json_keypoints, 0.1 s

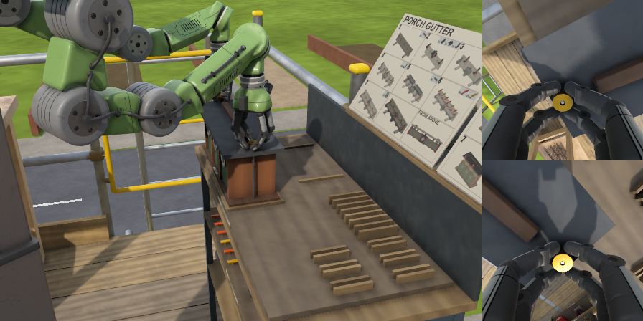R 487 -199 195, 0 0 -100, 24 -97 0, 4, tips 19 -10 146, 18 10 147, -18 10 147, -18 -9 147. L 695 135 195, 0 0 -100, -85 -53 0, 4, tips 18 9 147, 18 -10 147, -18 -10 146, -18 10 147. Base. Camera -339 -980 685, 64 64 -43, 70 -72 -2
{"right": {"points": [486.8, -199.3, 314.9, 483.7, -187.4, 194.9, 489.5, -210.9, 194.9], "thumb": [18.8, -10.3, 146.4], "index": [18.4, 9.9, 146.7], "middle": [-18.4, 10.3, 146.6], "ring": [-18.4, -9.4, 147.0]}, "left": {"points": [695.9, 134.7, 315.2, 685.4, 128.9, 195.2, 705.4, 141.4, 195.2], "thumb": [18.0, 9.4, 146.7], "index": [18.4, -10.2, 146.5], "middle": [-18.4, -10.1, 146.5], "ring": [-18.4, 9.8, 146.6]}, "base": [0.0, 0.0, 0.000]}

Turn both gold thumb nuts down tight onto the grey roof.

{"right": {"points": [486.5, -199.7, 314.3, 485.9, -189.5, 194.3, 486.6, -209.5, 194.3], "thumb": [18.8, -6.3, 146.4], "index": [18.4, 4.9, 146.7], "middle": [-18.4, 5.3, 146.6], "ring": [-18.4, -5.0, 146.9]}, "left": {"points": [696.1, 134.2, 314.4, 686.2, 131.5, 194.4, 705.0, 138.1, 194.4], "thumb": [18.0, 4.4, 146.7], "index": [18.4, -5.2, 146.5], "middle": [-18.4, -5.1, 146.5], "ring": [-18.4, 4.8, 146.6]}, "base": [-0.1, 0.0, 0.000]}
